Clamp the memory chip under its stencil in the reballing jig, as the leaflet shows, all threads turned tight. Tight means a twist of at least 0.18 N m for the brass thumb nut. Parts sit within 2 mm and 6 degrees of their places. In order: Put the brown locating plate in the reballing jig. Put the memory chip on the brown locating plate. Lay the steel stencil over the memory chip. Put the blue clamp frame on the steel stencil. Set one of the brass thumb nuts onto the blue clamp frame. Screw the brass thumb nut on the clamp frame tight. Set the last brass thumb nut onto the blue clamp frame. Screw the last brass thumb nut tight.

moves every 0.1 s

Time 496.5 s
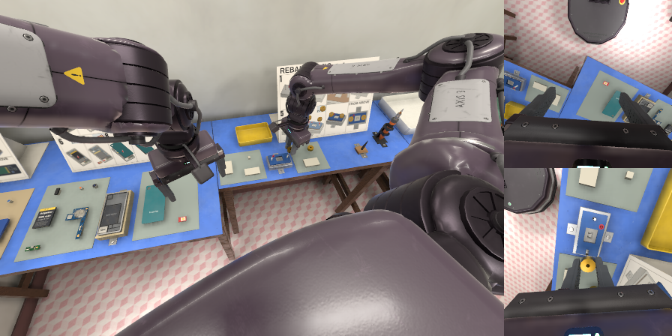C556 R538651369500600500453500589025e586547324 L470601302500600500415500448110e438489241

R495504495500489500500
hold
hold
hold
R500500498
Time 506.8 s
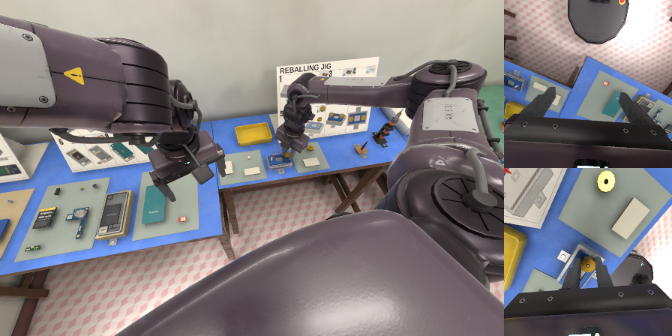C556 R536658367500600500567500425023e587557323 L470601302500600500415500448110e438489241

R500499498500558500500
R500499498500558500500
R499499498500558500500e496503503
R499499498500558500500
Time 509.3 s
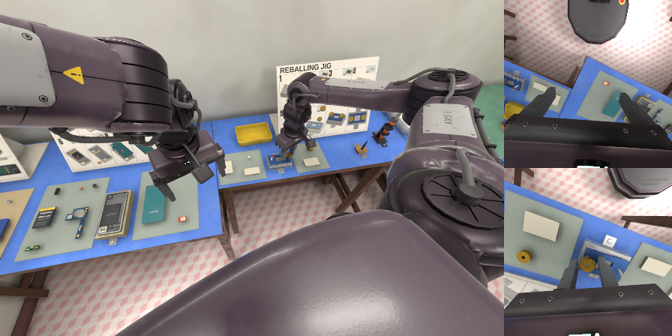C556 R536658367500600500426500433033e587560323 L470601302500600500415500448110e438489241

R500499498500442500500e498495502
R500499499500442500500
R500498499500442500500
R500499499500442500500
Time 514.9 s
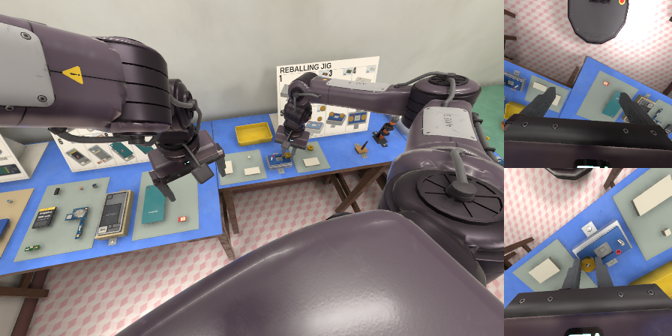C556 R536658367500600500406500534023e588562322 L470601302500600500415500448110e438489241

hold
hold
R500499498500499500510
R500499498500498500500
R500499498500495500500
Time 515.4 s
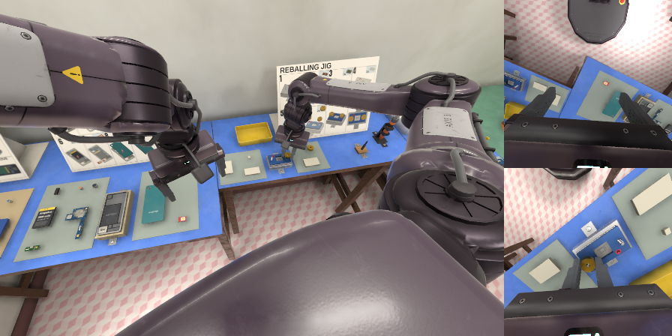C556 R536658367500600500406500534023e588562322 L470601302500600500415500448110e438489241

R500499498500489500500
R499499499500471500500
R499499499500453500500e495496504
R499499499500444500500
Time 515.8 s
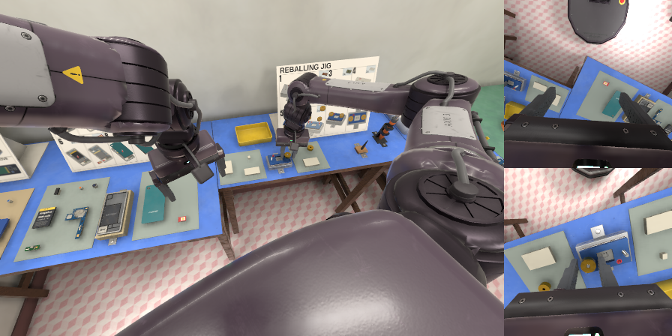C556 R536658367500600499400500493033e587561323 L470601302500600500415500448110e438489241

R499498500501442500500
R500499499500442500500
R500499499500442500500
R500499498500442500500e497495503
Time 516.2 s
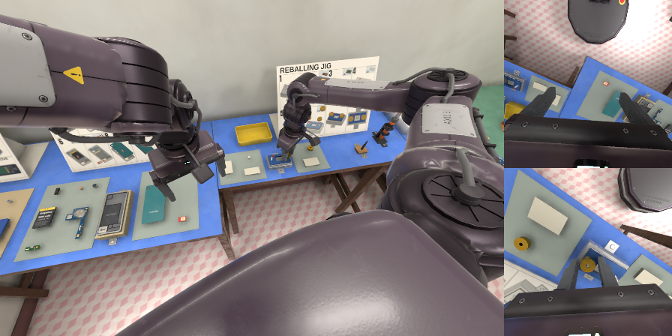C556 R536658367500600500434500425033e587560323 L470601302500600500415500448110e438489241

R500498499500442500500
R499498499500442500500
R500499498500443500500
R500499498500442500500
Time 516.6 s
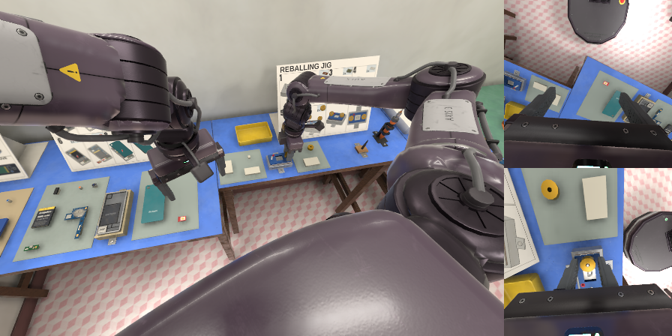C556 R536657367500600500515500401033e587557323 L470600302500600500415500448110e438489241

R500499499500442500500e496494503
R499499499500442500500
R499499499500442500500
R500499498500442500500
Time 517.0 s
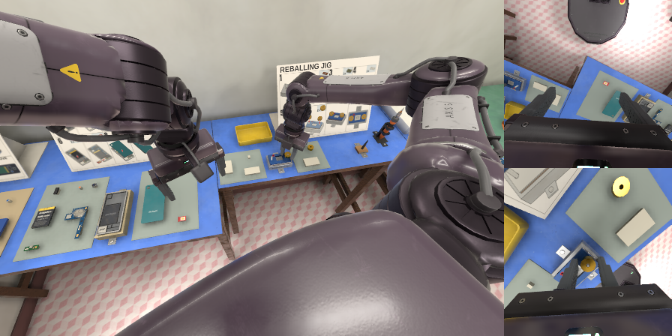C556 R536657367500600500591500458033e586555324 L470600302500600500415500448110e438489241

R500498499500442501500
R500499499500442500500e495494504
R500499499500443500500
R499499498500443500500
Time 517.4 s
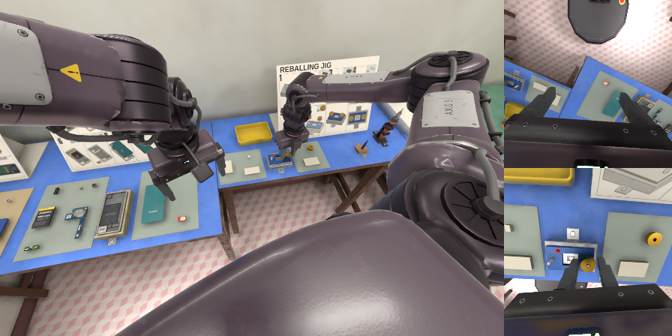C556 R536657367500600500590500543033e585553324 L470600302500600500415500448110e438489241

R500499498500442500500
R500498499500442500500
R500499499500442500500e495493503
R500499499500442500500
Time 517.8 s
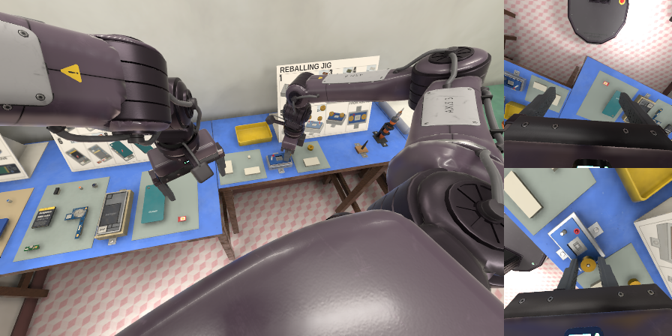C556 R536657367500600500524500597033e585551325 L470601302500600500415500448110e438489241

R500499499500445500500
R500499498499458500500
R500498498500473500500
R500499499500487500500
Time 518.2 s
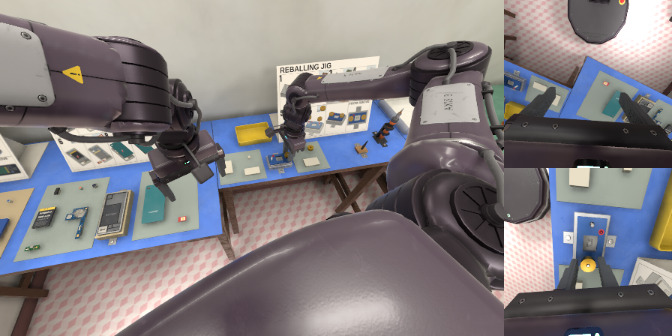C556 R536658367500600500465500594033e584550325 L470601302500600500415500448110e438489241

hold
hold
hold
R499498498500501500481
hold
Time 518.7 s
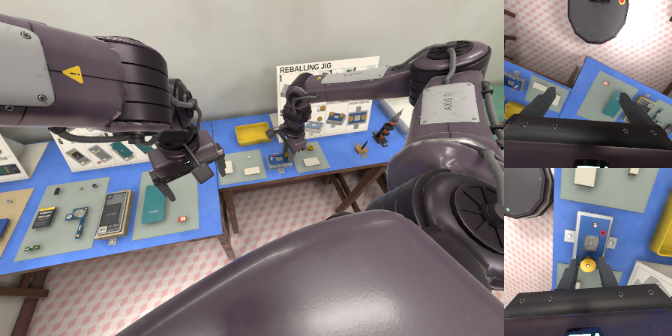C556 R536658367500600500458500591033e584550325 L470601302500600500415500448110e438489241

R500499499500504500500
R500499499500511500500
R500499499501529500500
R500499498501547500500e501502500
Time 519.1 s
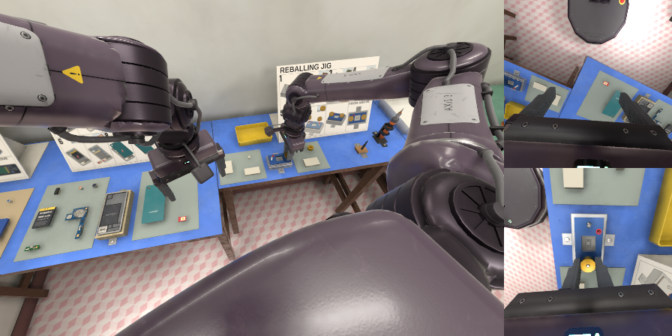C556 R536658367500600500479500598023e584551325 L470601302500600500415500448110e438489241

R500499498500556500500
R500499498500558500500
R500499498500558500500
R500499498500558500500
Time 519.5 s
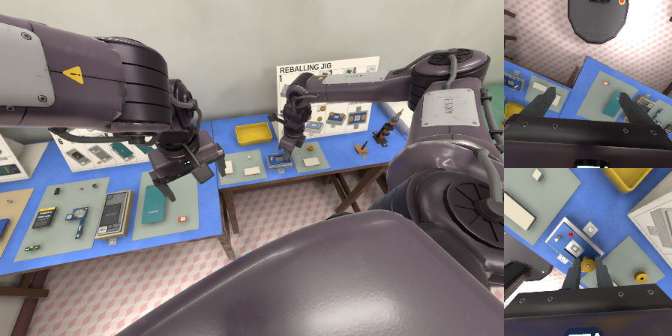C556 R536658367500600500561500579023e585553324 L470601302500600500415500448110e438489241

R500499498500558500500
R500499498500558500500e498504502
R500499498500558500500
R500499498500558500500
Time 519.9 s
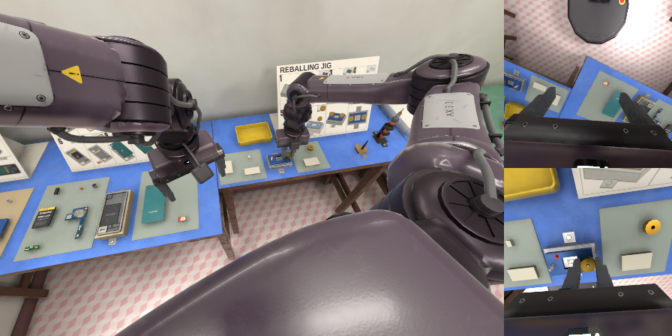C556 R536657367500600500600500504023e586554324 L470601302500600500415500448110e438489241

R500499498500558499500
R500499498500558499500
R499499498500558500500e498504501
R499499498500558500500
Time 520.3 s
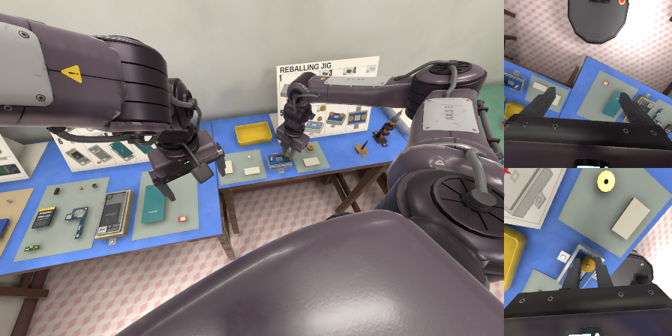C556 R536657367500600500574500433023e587557323 L470601302500600500415500448110e438489241

R499499498500558500500
R499499498500557500500
R499499498500558500500e497503502
R499499498500558500500
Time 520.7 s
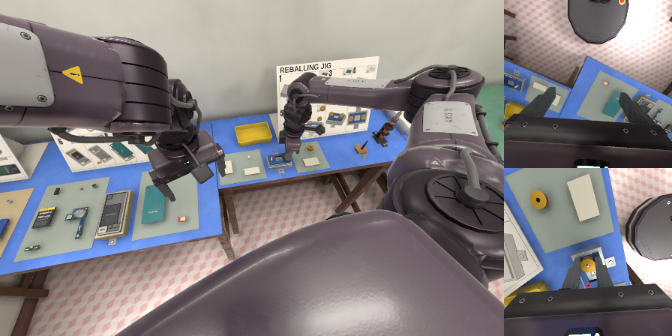C556 R536658367500600500485500401023e587559323 L470601302500600500415500448110e438489241

R499499498500558500500
R499499498500558499500
R499499498500558499500
R499499499500558500500e498502501
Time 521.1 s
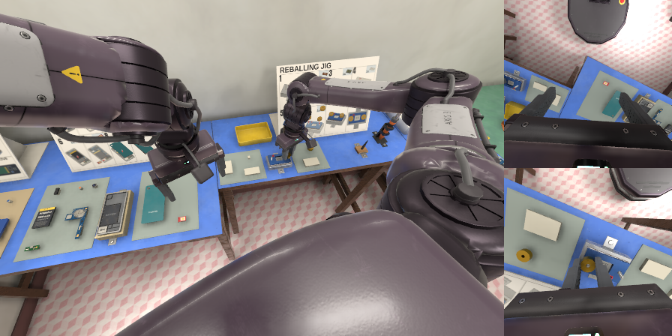C556 R536658367500600500414500448023e587561322 L470601302500600500415500448110e438489241

R499499499501558500500
R499499499501555500500
R500499499500542500500
R500499499500527500500
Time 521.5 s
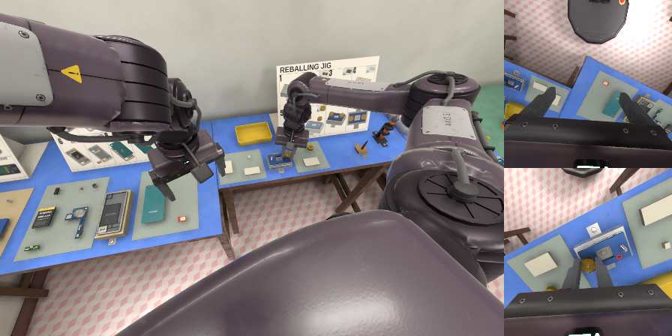C556 R536658367500600500402500518023e587562322 L470601302500600500415500448110e438489241

R500499499500513500500
R500499499500504500500
hold
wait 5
R500499499500500500510
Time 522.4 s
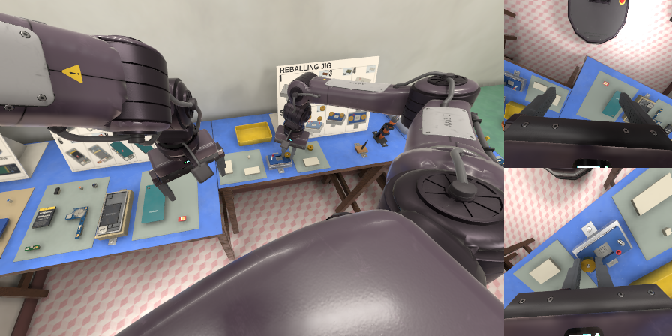C556 R536658367500600500406500534023e588562322 L470601302500600500415500448110e438489241

R500499499500499500500
R500499499500496500500
R500499499500490500500
R500499499500473500500
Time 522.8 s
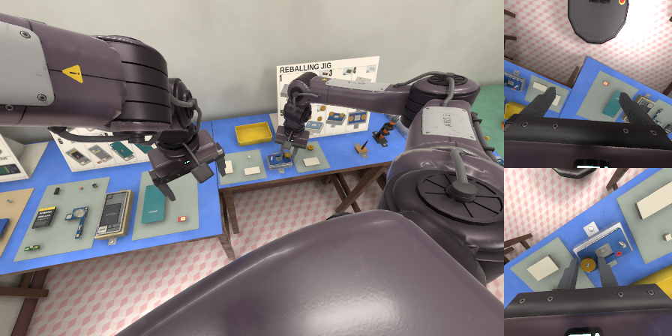C556 R536658368500600500403500522033e588562322 L470601302500600500415500448110e438489241

R500499499500455500500e498494502
R500499498500448500500
R499498499500447500500
R500499498500446500500
